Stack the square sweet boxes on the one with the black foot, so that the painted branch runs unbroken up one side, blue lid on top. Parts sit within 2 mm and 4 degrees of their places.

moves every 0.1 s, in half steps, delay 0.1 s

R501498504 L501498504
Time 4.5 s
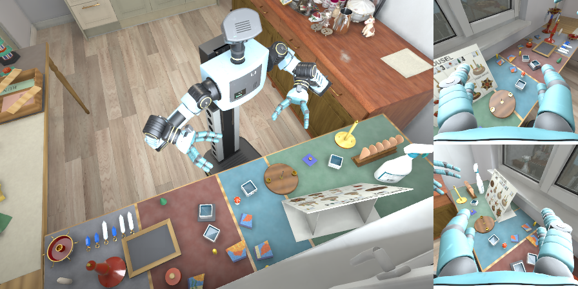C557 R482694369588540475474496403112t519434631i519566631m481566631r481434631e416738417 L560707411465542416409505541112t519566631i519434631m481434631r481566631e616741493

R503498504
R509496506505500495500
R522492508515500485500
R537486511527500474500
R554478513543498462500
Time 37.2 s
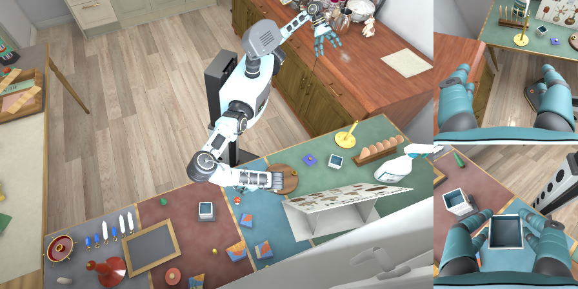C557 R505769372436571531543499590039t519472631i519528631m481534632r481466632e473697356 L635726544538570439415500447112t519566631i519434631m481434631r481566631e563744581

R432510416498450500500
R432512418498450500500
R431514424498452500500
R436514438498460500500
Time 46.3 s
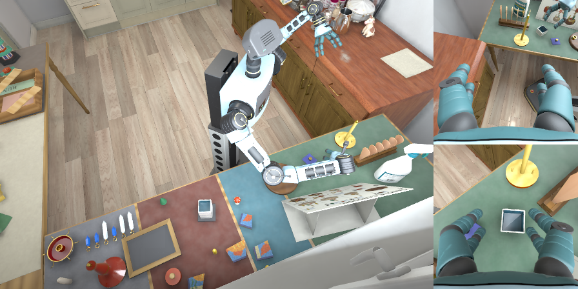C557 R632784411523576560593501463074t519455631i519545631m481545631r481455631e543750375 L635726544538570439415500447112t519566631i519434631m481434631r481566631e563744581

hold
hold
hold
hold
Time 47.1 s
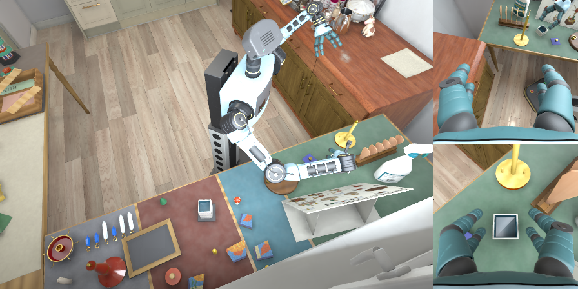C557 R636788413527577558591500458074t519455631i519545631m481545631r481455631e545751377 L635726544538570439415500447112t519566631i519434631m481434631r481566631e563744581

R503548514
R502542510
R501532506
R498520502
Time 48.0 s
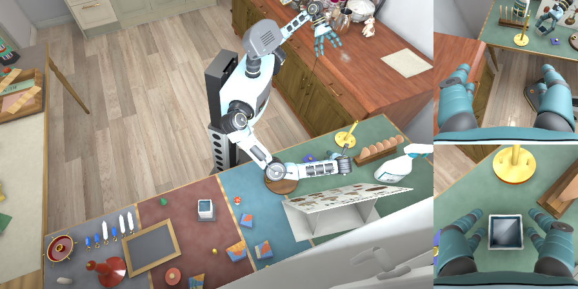C557 R637798416528577558590500457074t519455631i519545631m481545631r481455631e545754381 L635726544538570439415500447112t519566631i519434631m481434631r481566631e563744581

hold
R496498499
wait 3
Rt500505500i500494500m500495500r500506500
Rt500512500i500488500m500488500r500512500
hold
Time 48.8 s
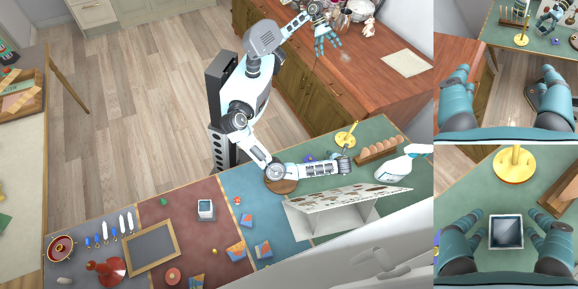C557 R637798416528577558590500457069t519457631i519543631m481543631r481457631e545754381 L635726544538570439415500447112t519566631i519434631m481434631r481566631e563744581

Rt500503500i500499500m500498500r500502500
Rt500505499i500492499m500492499r500509499
Rt500511498i500482497m500481497r500519497
Rt500518495i500471492m500470492r500530492
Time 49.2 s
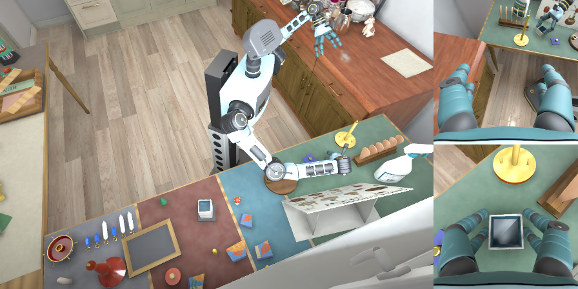C557 R637798416528577558590500457051t519466631i519534631m481536631r481464631e545754381 L635726544538570439415500447112t519566631i519434631m481434631r481566631e563744581

Rt500516496i500475492m500470492r500530492
R496496499t500494502i500510502m500496500r500504500
R494484499500498500500m500495500r500504500
R487470499m500494500r500505500
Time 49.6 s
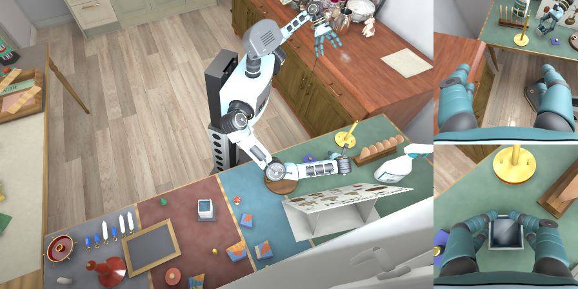C557 R637797416528577558590500457023t519477629i519517628m481536631r481465631e545754381 L635726544538570439415500447112t519566631i519434631m481434631r481566631e563744581

R469448496500492500500m500492500r500507500
R446432497500486500500m500491499r500508499
R417424493500478500500i500501500m500491499r500509499
R392424492500470500500m500490499r500510499
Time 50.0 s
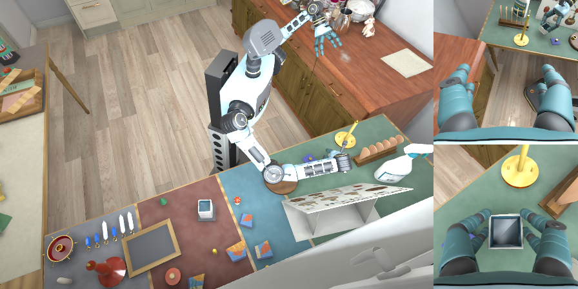C557 R632789415525577559592500462045t519469631i519531631m481535632r481464632e543753377 L635726544538570439415500447112t519566631i519434631m481434631r481566631e563744581

R375430489500464500500m500489499r500511499
R367436487502462500500m500488498r500512498
R362444484502460502500
R358450482500458502500m500487498r500513498
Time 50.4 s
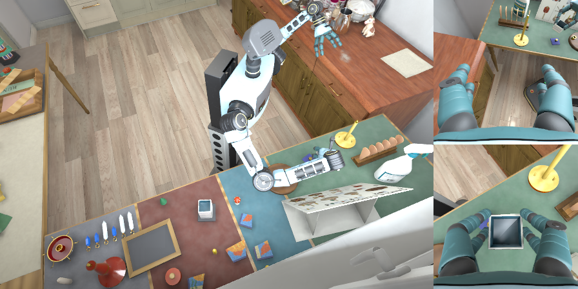C557 R612778414515577562598499479045t519469631i519531631m481535632r481465632e532753369 L635726544538570439415500447112t519566631i519434631m481434631r481566631e563744581

R357456480500456502500m500486498r500514498
R357460479500454502500r500515498
R356462475500454502500m500485497r500516497
R357466470500452502500m500484497e423466463
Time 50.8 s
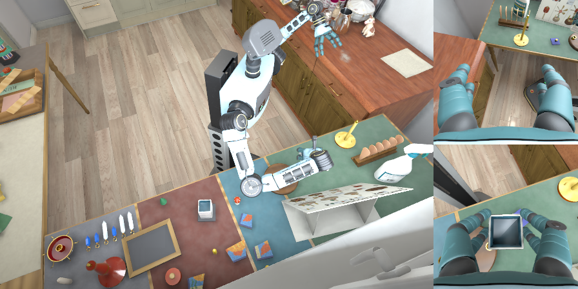C557 R589771410500577564600499502045t519469631i519531631m481535632r481465632e519752362 L635726544538570439415500447112t519566631i519434631m481434631r481566631e563744581

R356468464501450504500m500483497r500517497e417446456
R357470460501450504500r500518497e416438460
R360474453501448504500m500482496r500519496e413428463
R363476449502448502500m500481496e410420470
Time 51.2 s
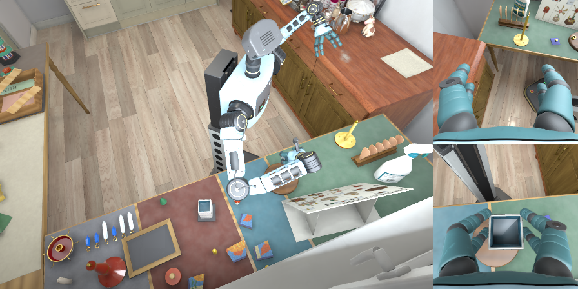C557 R566766405482577561596499529045t519469631i519531631m481535632r481465631e505744355 L635726544538570439415500447112t519566631i519434631m481434631r481566631e563744581

R366480444502448502500r500520496e414418479
R371482441500448502500m500480496r500521496
R374486436500446502500m500479495r500521495
R380488431500446502500r500522495
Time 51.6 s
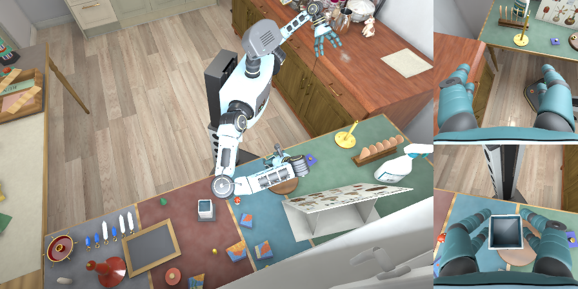C557 R544763395466577554584499555045t519469631i519531631m481535631r481465631e490731351 L635726544538570439415500447112t519566631i519434631m481434631r481566631e563744581

R385490426500446502500m500478495r500523495
R390492421500448502500m500477495
R395494417500448502500r500524494
R398496413498448502500m500476494r500525494
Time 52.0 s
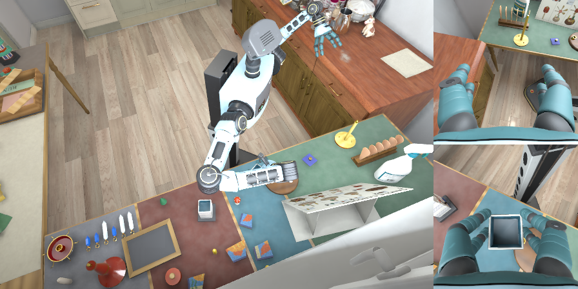C557 R525762383452577542564499576045t519469631i519531631m481535631r481465631e477715352 L635726544538570439415500447112t519566631i519434631m481434631r481566631e563744581

R400500410498446502500m500475494
R401502408498446502500r500526494e468390543
R401506408500446500500m500474493r500527493e473396548
R400508410498446500500
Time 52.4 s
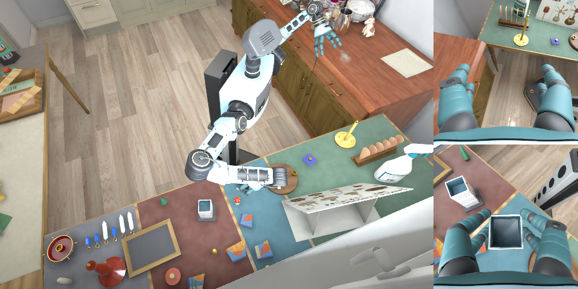C557 R509762368441577526540499592045t519469631i519531631m481535631r481465631e470697357 L635726544538570439415500447112t519566631i519434631m481434631r481566631e563744581

R397510415498448500500m500473493r500528493
R396514423498450500500m500472493
R405514438498456500500m500472492r500529492
R421512453498464500500m500471492r500530492
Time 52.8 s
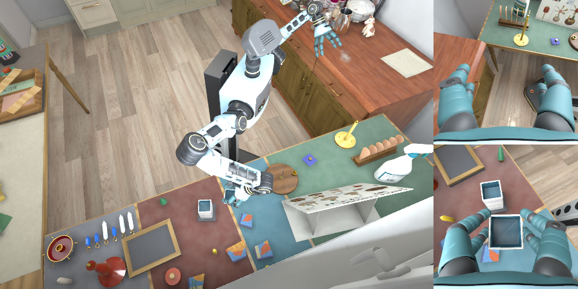C557 R493764354436577509513499599045t519469631i519531631m481534631r481465631e466683366 L635726544538570439415500447112t519566631i519434631m481434631r481566631e563744581

R449508472
R472504485500488500500m500470492r500531491
R491500494500494500500m500469491
Rr500532491
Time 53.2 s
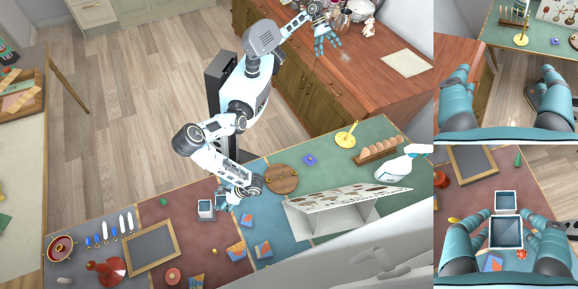C557 R484765350436577501500500600045t519469631i519531631m481534631r481465631e463677372 L635726544538570439415500447112t519566631i519434631m481434631r481566631e563744581

Rm500468491r500533490
Rm500468490
Rm500467490r500534490
Rr500534489
R500502500m500466489r500535489
hold
Rm500465489r500536488
